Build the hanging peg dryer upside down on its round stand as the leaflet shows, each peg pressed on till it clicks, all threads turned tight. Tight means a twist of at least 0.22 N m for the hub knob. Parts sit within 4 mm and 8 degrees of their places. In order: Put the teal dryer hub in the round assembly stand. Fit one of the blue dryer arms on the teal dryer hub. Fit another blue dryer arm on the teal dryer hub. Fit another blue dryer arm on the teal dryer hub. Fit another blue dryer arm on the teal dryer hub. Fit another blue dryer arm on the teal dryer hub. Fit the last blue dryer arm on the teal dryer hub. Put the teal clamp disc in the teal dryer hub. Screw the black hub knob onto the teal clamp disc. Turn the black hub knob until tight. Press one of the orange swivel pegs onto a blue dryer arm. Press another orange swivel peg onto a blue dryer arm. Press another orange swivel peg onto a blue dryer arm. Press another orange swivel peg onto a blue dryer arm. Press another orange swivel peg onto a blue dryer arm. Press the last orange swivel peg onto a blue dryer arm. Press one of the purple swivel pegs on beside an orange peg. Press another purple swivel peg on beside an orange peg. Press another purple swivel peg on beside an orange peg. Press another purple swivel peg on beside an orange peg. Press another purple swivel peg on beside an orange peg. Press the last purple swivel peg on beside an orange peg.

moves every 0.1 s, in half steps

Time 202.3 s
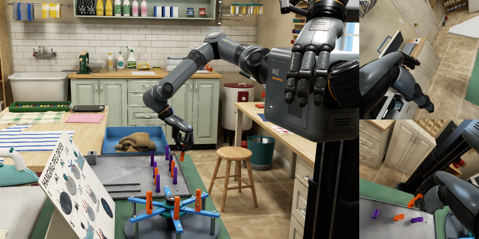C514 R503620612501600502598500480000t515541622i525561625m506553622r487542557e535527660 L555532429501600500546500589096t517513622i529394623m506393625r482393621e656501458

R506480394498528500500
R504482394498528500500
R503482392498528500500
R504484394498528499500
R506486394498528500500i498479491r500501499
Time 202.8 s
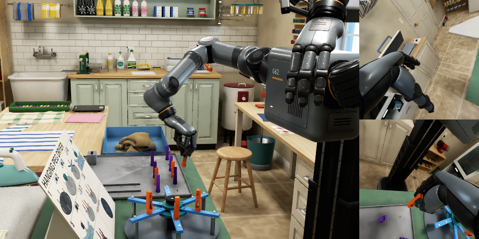C514 R505615583501600501589500455000t515541622i525561625m506553622r487542557e527532655 L555532428501600500546500589096t517513622i529394623m506393625r482393621e657500458

R508488393498528500500
R509488393498528500500e462520468
R509490391498526500500e456522461
R511492390498524500500e456524455
R511496392498524500500
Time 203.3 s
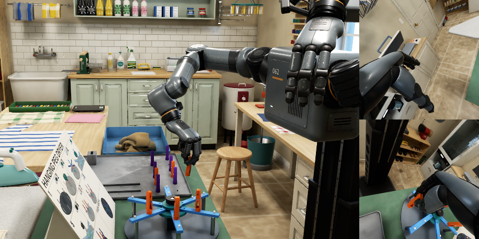C514 R507612553501600501575500434000t515541622i525561625m506553622r486543556e516538645 L555532428501600500546500589096t517513622i529394623m506393625r482393621e657500458

R514502394498522500500
R513512408498518500500
R511526436498514500500t507523490i498478491
R506526464
R501514485499504502500
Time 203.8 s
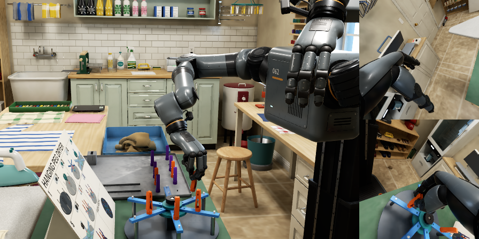C514 R511616533501600501565500424000t516541622i525561625m506553622r486543556e508546633 L555532428501600500546500589096t517513622i529394623m506393625r482393621e657500458

Rt507520492i498479492m500497499
R500500502498500500500t506515495i498482493m500499500
hold
Rt506516494
R498502500498506499500
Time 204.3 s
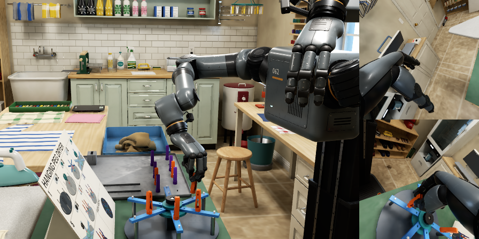C514 R511617533500600500565500424000t516540623i525561625m506553623r486543556e508546633 L555532428501600500546500589096t517513622i529394623m506393625r482393621e657500458

R496504501496514493500
R495506505493520489500
R493508506493522489500e513500521
R495508505493522489500e513500520
R495508505493522487500e512500518
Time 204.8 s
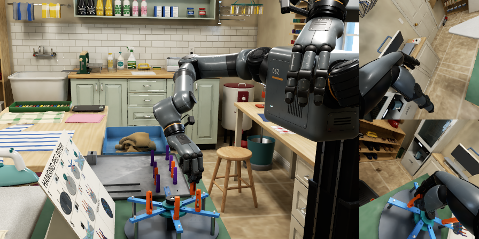C514 R509618534509599494550491414000t516540623i525561625m506552623r486543556e511547638 L555532429501600500546500589096t517513622i529394623m506393625r482393621e657500458

R497506503494516491500
R498506500497508497500
R500506500
R500508500
R500506500t506517493i498481492
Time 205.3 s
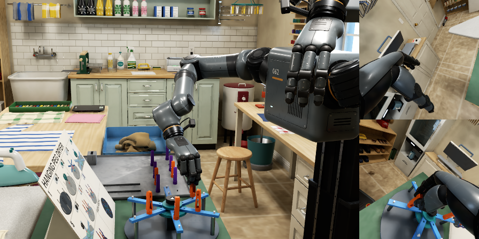C514 R509620534512599491542487410000t516540623i525561625m506552623r486543556e512548640 L555532428501600500546500589096t517513622i529394623m506393625r482393621e656501458

Rt506519492i498480491
Rt507521491i498479491m500497499
Rt507524489i498477490m500496498
hold
R500506500m500497498
R500514500
R500518500
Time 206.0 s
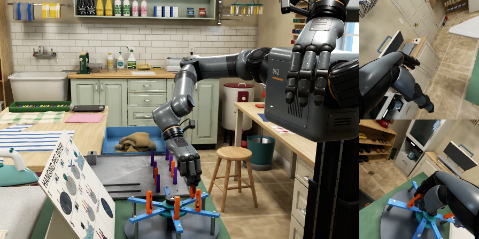C514 R509621534512599491543486411000t516540623i525561625m506552622r486543556e512548640 L555532429501600500546500589096t517513622i529394623m506393625r482393621e656500458

R500522502
R500522502
hold
Rt507522490i498478490m500498499
hold
Ri498476489
R500510502t504511496i499488496m500499500
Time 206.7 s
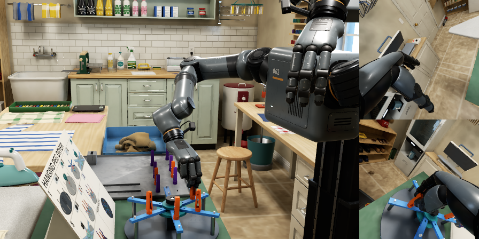C514 R509622534512599490543486411000t516541622i525561625m506552622r486543556e512549639 L555532429501600500546500589096t517513622i529394623m506393625r482393621e656501458

R500504502t500499500i500499500m500499500
R498500500i500501500m500501500
R500500500t500499500i500501500m500502500
R500488502t500498500i500501500m500503500
R500470502t500497500i500502500m500503500
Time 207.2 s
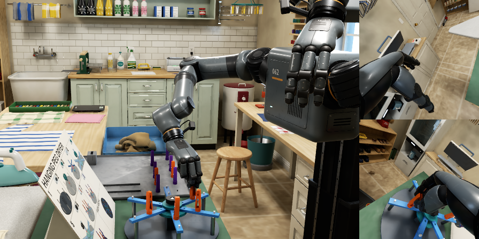C514 R509621534512599491543487411005t516538623i525564626m506554623r486543556e512548640 L555532428501600500546500589096t517513622i529394623m506393625r482393621e656501458

R499456502500502500500t501490500i501507499m500511501r500499504
R495452503500508500500t501489501i501508499m500512502r500497506
R479464513502526501500t500491501i500504500m500510502r500498507
R457484529503550503500t500495501m500505501r500499506
R442498541505566503500i500498500r500500504
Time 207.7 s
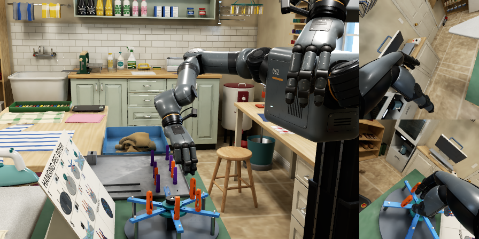C514 R504612537509599490523488403026t517526624i526570625m506567625r487540564e516541646 L555532428501600500546499589096t517513622i529394623m506393625r482393621e657501458

R439506545505574503500r500500503
R443510544505576503500m500501500
R445512546505576503500
R448516551505576503500
R450518557504576501500
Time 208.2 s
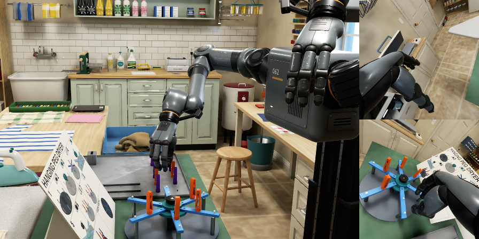C514 R488614550500600493455494411027t517525624i526569625m506569625r487540566e527540656 L555532428501600500546500589096t517513622i529394623m506393625r482393621e656501458

R454520566506576501500
R459524580506576501500
R469528594506574499500
R481532609506570499500
R493536617506560499500
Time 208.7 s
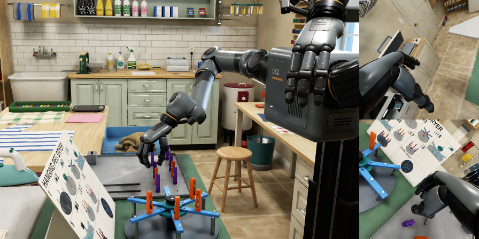C514 R478621573498600499408498460027t517525624i526569625m506569625r487540567e536541662 L555532428501600500546500589096t517513622i529394623m506393625r482393621e656501458

R505540616504544499500
R510540602502528500500
R510538576502512500500
R507528546502504500500
R502514518
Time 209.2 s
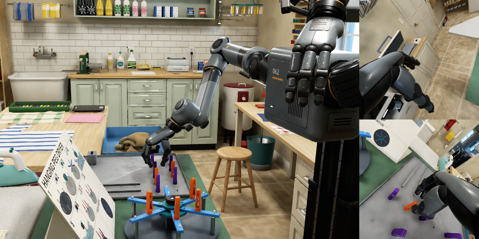C514 R480630597499600501402499483027t517525624i526569625m506569625r487540567e544532665 L555532429501600500546500589096t517513622i529394623m506393625r482393621e656501458

R501504504
hold
hold
hold
hold
R500498498
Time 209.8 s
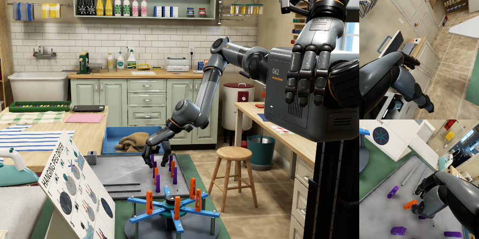C514 R480631597499600501402499483027t517525624i526569625m506569625r487540567e544532665 L555532429501600500546500589096t517513622i529394623m506393625r482393621e656501458

hold
hold
hold
R499508502500502498500t500502500i500499500m500499500
R495516505t501508498i500496499m500496499r500500499
R497532505t500503500i500497500m500498500r500500501
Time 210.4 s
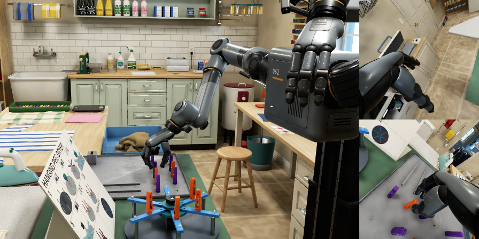C514 R480632597500600501401500484023t517528624i525568625m506567624r487540566e543533665 L555532428501600500546500589096t517513622i529394623m506393625r482393621e657501458

R499544502t500505499i500497499m500498499r500499500e492534500
R500530500t501511497i500494498m500495498r500500498
Rt500501500i500499500m500499500r500500499
R500500500t500505499i500497500m500497500r500500499
Rt499494501i500504501m500502501r500500502
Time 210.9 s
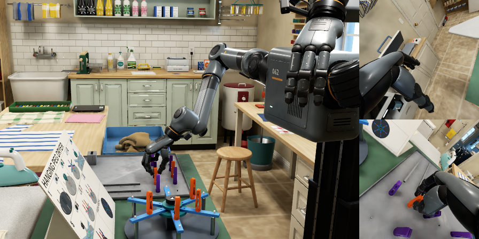C514 R480638598500600501401500483012t517535622i525563624m506564624r487540565e542538665 L555532428501600500546500589096t517513622i529394623m506393625r482393621e656501458

R500500500t500494501i500501501m500501501
Rr500500501
Rt500497501
Rt500501501i500497500m500497500
Rt500504500i499494500m500495500
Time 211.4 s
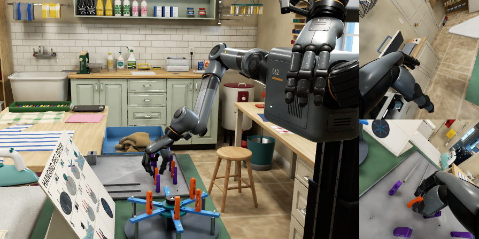C514 R480638598500600501401500483017t517530624i525563625m506563625r487540567e542538665 L555532429501600500546500589096t517513622i529394623m506393625r482393621e656501458

Rt500505500i499494500m500495500
Rt500505500i499494500m500495500
Rt500504500i499493500m500495500
Rt500499500i500498500m500494500
Rt501511496i500494497m500496497r500500499
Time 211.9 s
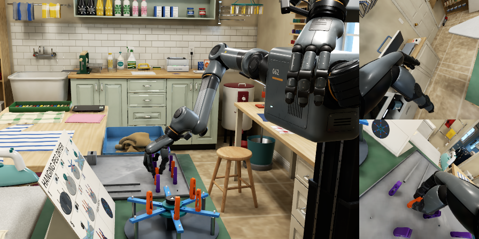C514 R480638597500600501401500483009t517531624i524557626m506556625r487540567e542538665 L555532428501600500546500589096t517513622i529394623m506393625r482393621e656501458

Rt502522492i499490495m500493495r500500497
R498498499t504531487i499486494m500490494
R490478494500496500500t504528488m500489494r500500497
R480458484500490500500t504524490i499484494r500500497
R466452453500478500500i499482492m500492496r500500497
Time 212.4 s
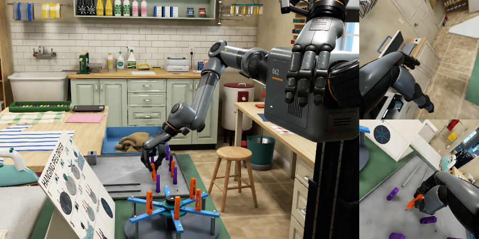C514 R476632595500600501402500478000t516539622i524558625m506554623r487540562e542536665 L555532429501600500546500589096t517513622i529394623m506393625r482393621e656501458

R460452417500464500500t504516494i499484494m500495498r500500497
R474454393500452500500t504514495i499485494r500500497
R496458382500446500500t505516494i499484494
R512462380500444500500t504516494i499485494m500496498r500501498
R520462378500442500500t505519492i499483493m500496498r500501498e443522460
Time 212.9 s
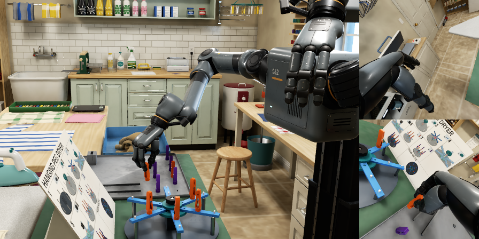C514 R474621564500600501423501436002t516538623i525559626m506553623r487541558e531543658 L555532428501600500546500589096t517513622i529394623m506393625r482393621e656501458

R520464378500442500500t505521491i498481492m500495497e437518451
R514470379500446500500t505524489i498480491m500493496r500501499e432518440
R508476379500450500500m500493497e432522432
R503480384500454500500r500502499e434518423
R501496409500466500500t506523490e452516435
